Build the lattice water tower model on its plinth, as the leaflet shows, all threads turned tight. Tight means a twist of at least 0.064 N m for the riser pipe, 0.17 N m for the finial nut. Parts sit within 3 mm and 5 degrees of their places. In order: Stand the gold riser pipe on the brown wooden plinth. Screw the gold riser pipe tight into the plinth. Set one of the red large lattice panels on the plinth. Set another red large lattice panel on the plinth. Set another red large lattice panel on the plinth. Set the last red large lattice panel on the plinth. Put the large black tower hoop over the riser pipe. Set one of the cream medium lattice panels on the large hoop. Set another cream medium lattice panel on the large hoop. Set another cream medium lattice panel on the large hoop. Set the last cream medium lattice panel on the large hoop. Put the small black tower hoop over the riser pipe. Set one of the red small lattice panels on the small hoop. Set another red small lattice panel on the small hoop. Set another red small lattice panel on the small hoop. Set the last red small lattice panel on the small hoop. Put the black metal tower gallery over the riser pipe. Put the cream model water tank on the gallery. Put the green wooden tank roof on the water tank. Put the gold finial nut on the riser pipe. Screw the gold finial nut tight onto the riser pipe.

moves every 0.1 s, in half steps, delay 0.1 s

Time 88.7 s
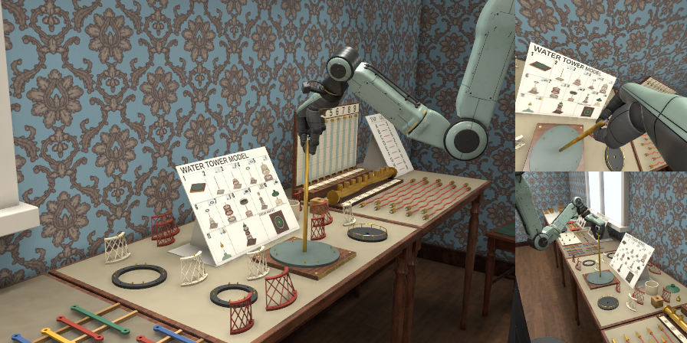C512 R537563620499600501461499592000t516543649i522568650m508554575r487552567e626549578

Rt500499500i500501500
Rt501499500
Rt501496500i500504500
Rt501496499i499504499
Rm500500501r500500501
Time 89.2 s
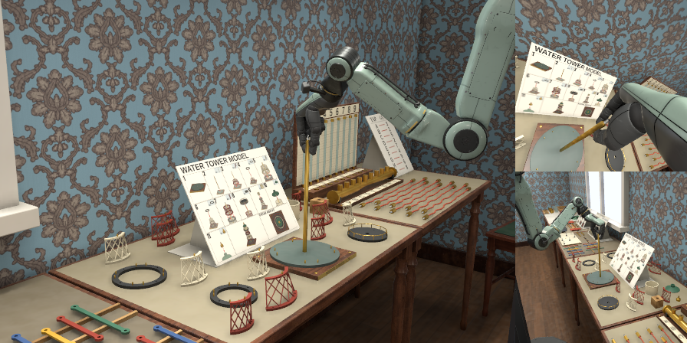C512 R537563620499600501461499592003t516540649i522571650m508554575r487552567e626549578

Rt502499500m500500502r500498505
Rt502500501i500501501m500498508r500496508
Rt502501501m500499506r500497508
Rm500499508r500499507
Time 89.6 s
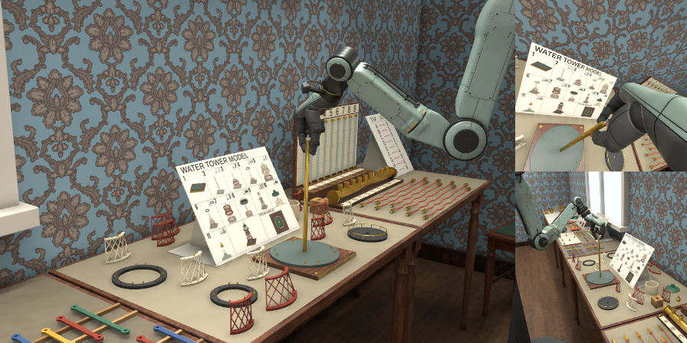C512 R537563620499600501461499592006t518538649i521574650m508553580r487549573e626549578

Rt501501500m500500506
Rt501500500m500500506r500500503
Rm500500503
R500500500500496500500m500500502
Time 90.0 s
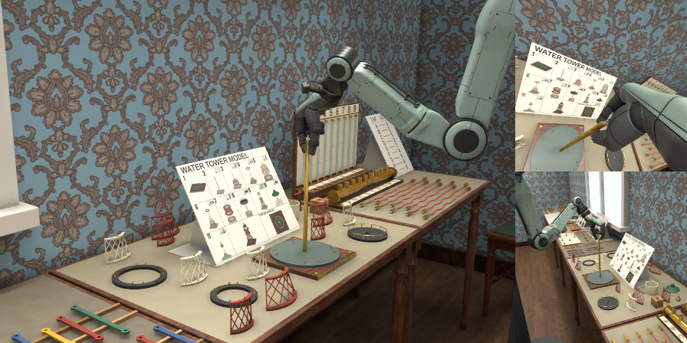C512 R537563620499600501461499592005t519539649i521574650m508552588r487549579e626549579

R500500500500480500500
R500500500500466500500
R501500498500462500500
R503500500500462500500
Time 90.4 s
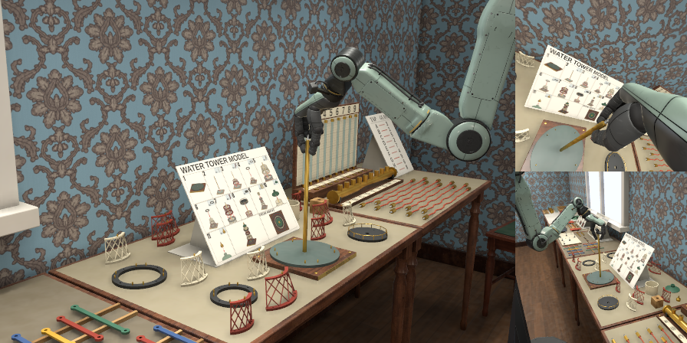C512 R537563620500600500445499584005t519539649i521573650m508552589r487548579e629549579

R501500498499464502500
R500498500499466502500
R500500500500468500500
R500500500500470500500
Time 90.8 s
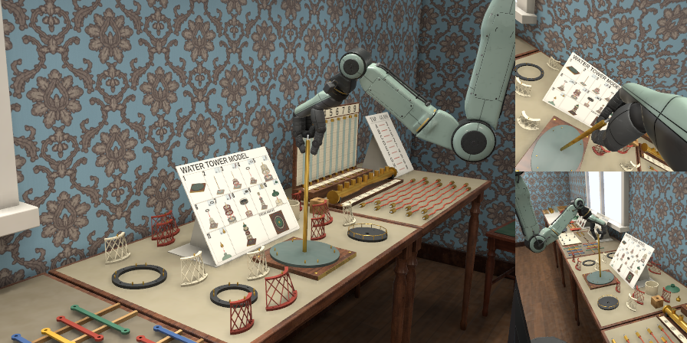C512 R537563619500600500424500565005t519539649i521573650m508552589r487548579e633550579

R500500500500470500500
R501500498499470502500
R501500498499470502500
R502498501500468500500
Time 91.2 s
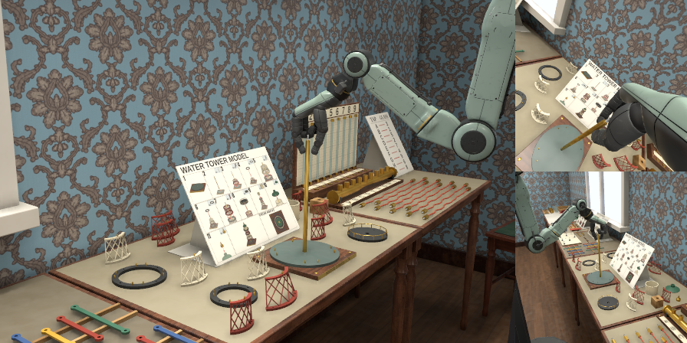C512 R537563619499600500411500545005t519539649i521574650m508552589r487548579e634550580

R500500503500468500500
R500500500500470500500
R501500498500470500500
R500500500500472500500
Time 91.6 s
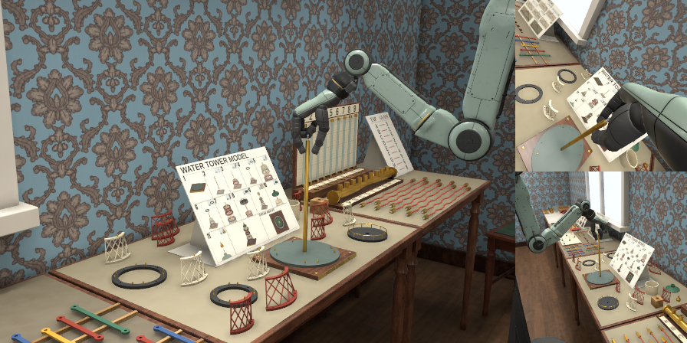C512 R537563619499600500403499522005t519539649i521574650m508552589r487548579e633550581

R500500500499484502500
hold
hold
hold
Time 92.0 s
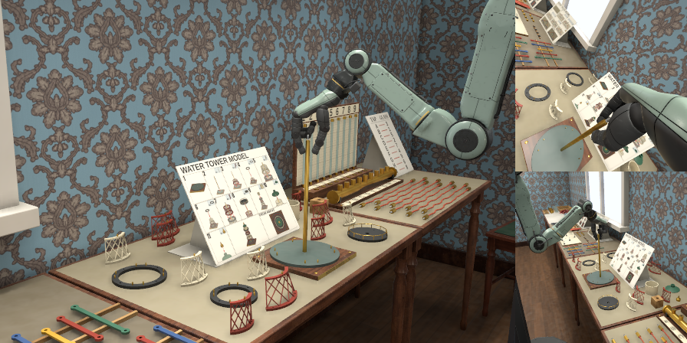C512 R537563619499600500401499512005t519539649i521574650m508552589r487548579e632550582

R498500499
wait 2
Rt500501500i500499500
Rt500505500i500495500
Rt500506500i500494500
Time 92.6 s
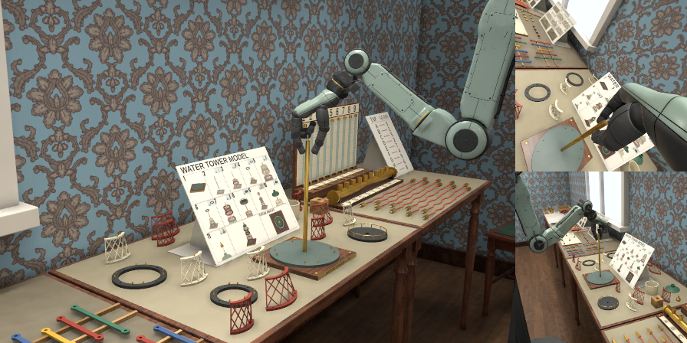C512 R537563619499600500401499512004t519539649i521573651m508552589r487548579e632550582

Rt500506500i500498500
Rt500505500
Rt500503499i501493498
Rt501507497i502488497m500500497r500500498
Rt501511496i502484495m500499496r500500496
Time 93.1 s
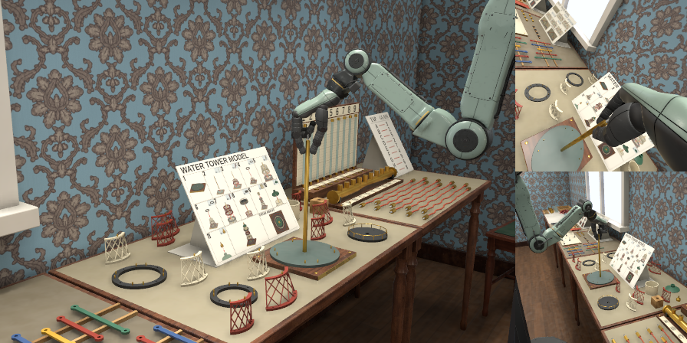C512 R537563619499600500401499512000t519544649i521571651m508552589r487548579e632550582

hold
Ri502486495m500500496r500500496
Rm500500496r500500497
Rm500500496r500500497
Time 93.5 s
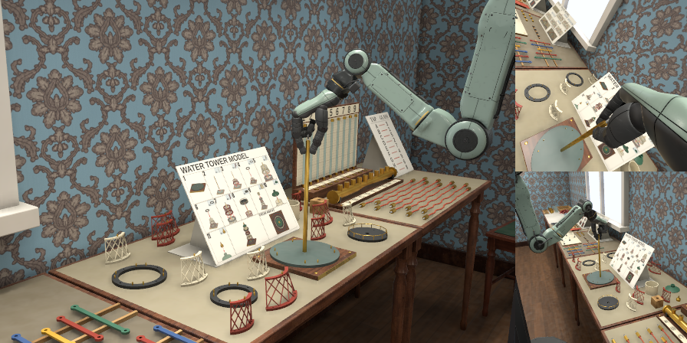C512 R537563619499600500401499512000t519544649i521570651m508552584r487549574e632550582

Rm500500496r500501497
hold
R500500500m500500496r500501497
hold
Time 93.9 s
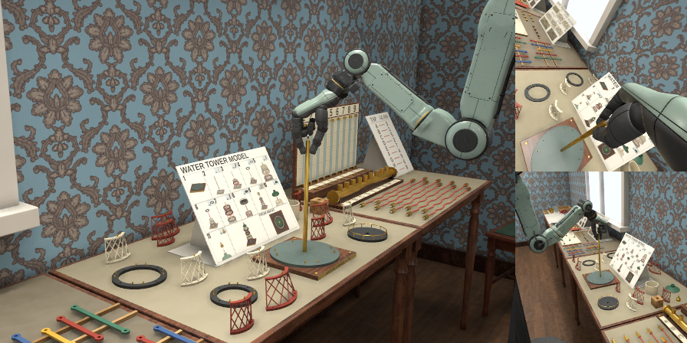C512 R537563619499600500401499513000t519544649i521570651m508552580r487549571e632550582

Rm500501497r500501497
hold
hold
R500498500500502500500
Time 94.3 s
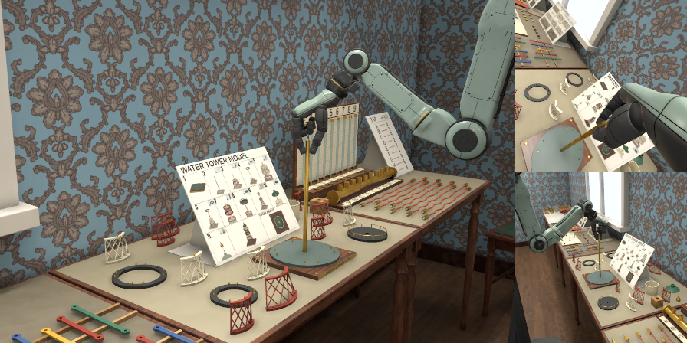C512 R537563619499600500401499513000t519544649i521569650m508553576r487551568e632550582

R500498500500514500500
R502500501500526500500
R503500500500530500500
R500500500501532498500
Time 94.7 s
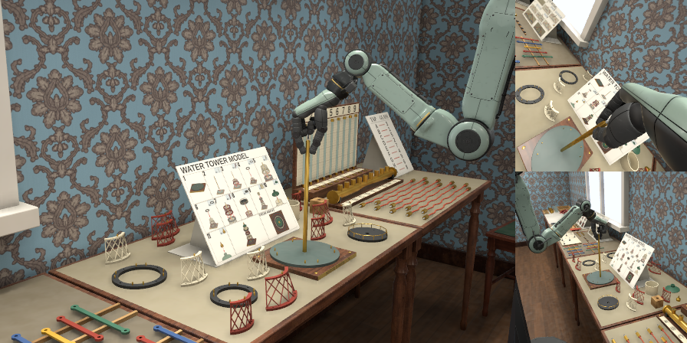C512 R537563619499600499403499526000t519544649i521569650m508553576r487551568e633550581

R502500501501532498500
R502500501500532500500
R500500500500532500500
R500498500500532500500t505511496m500501499r500501500
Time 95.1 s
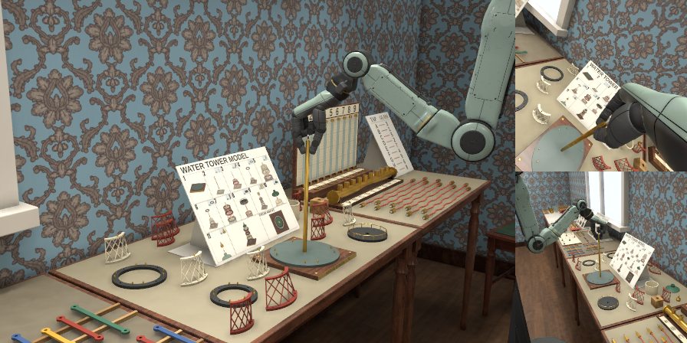C512 R536563619499600500413499549000t517544649i522569650m508553576r487551568e634550580

R500498503500530500500
R499500502500530500500
R500498500501532498500
R501498498501534498500t507513497i502489497
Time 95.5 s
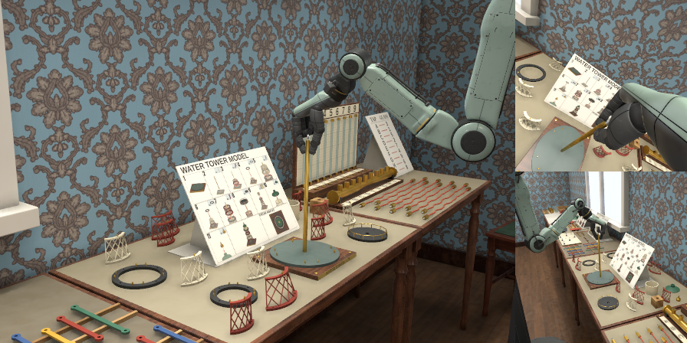C512 R536563619499600500427500568000t516543648i522568650m508554575r487551568e633550579

R500500500500536500500
R500500500500538500500t507511497i501491497
R498500499500538500500t507512497i501490497
R498500499501528498500t508513496
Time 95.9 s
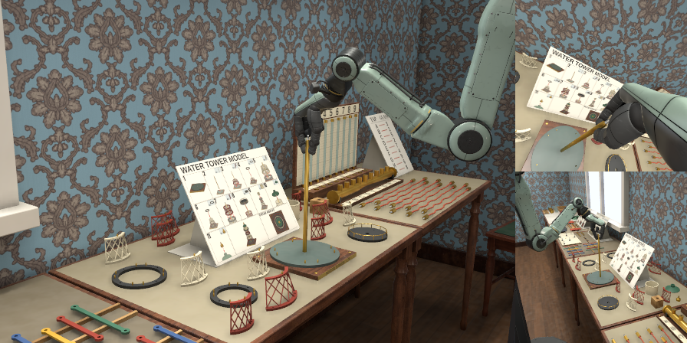C512 R537563619499600500449499586000t516543649i522568650m508554575r487551568e629549579

R498500499501512498500
Ri502489496
hold
R496500499498500499500
hold
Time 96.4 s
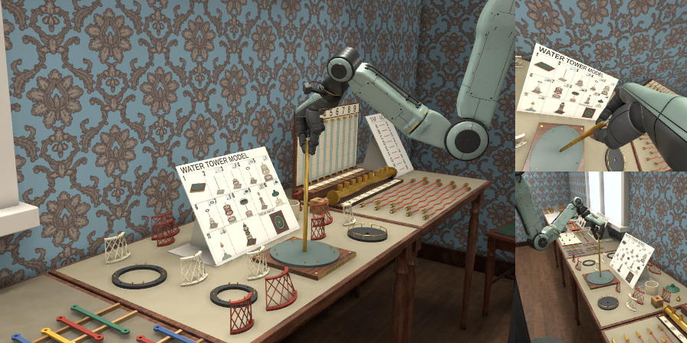C512 R537563620499600501458499591000t517543648i522568650m508554575r487551568e627549578

hold
Rt504506498i500495498
Rt500501500i500501500
Rt500499500
hold
